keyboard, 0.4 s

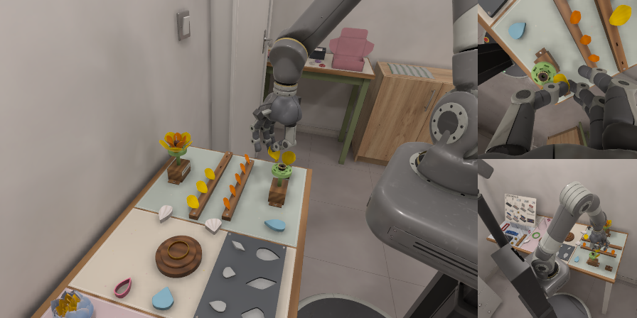R 131 440 698, 0 100 0, -61 0 79, 0, tips 0 8 164, 30 46 178, 0 24 177, -30 46 178. Camera 602, 3 57 82, 100 -5 0

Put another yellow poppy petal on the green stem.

> f10
